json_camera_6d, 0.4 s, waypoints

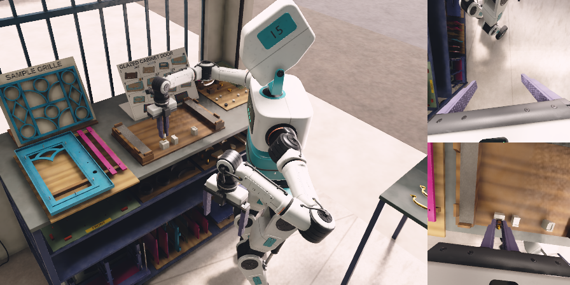R -234 -40 1714, -4 79 61, 76 -37 53, 17. L 33 262 1222, -5 79 62, 80 40 -45, 128. Base. Camera 1123, 4 -79 -61
{"right": {"position": [-0.234, -0.040, 1.714], "rotation": [-0.643, -0.487, 0.591, 0.765, -0.372, 0.526], "gripper": 0.017}, "left": {"position": [0.033, 0.262, 1.222], "rotation": [0.598, -0.472, 0.648, 0.800, 0.397, -0.449], "gripper": 0.128}, "base": [0.000, 0.000, 0.000]}

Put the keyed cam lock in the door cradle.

{"right": {"position": [-0.234, -0.037, 1.719], "rotation": [-0.643, -0.488, 0.590, 0.765, -0.371, 0.526], "gripper": 0.000}, "left": {"position": [0.033, 0.262, 1.222], "rotation": [0.598, -0.472, 0.648, 0.800, 0.397, -0.449], "gripper": 0.128}, "base": [0.000, 0.000, 0.000]}
